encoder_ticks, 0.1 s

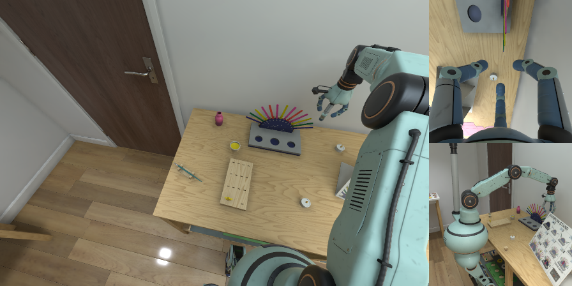R joints 12 52 55 -2 68 19, 647 -146 195, 0 -5 -100, 87 -50 2, 49, tips 0 -33 147, 28 16 147, -28 17 146. Torso joints 317. Base. Head 12 57. Camera 37 224 756, 53 11 -84, 21 -98 0
2181,2644,2674,2028,2818,2263,49,0,-33,147,28,16,147,-28,17,146,317,0,0,2048,2186,2696

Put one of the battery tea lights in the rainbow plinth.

2232,2674,2676,2040,2788,2203,50,0,-33,147,28,16,147,-29,17,146,317,0,0,2048,2184,2695
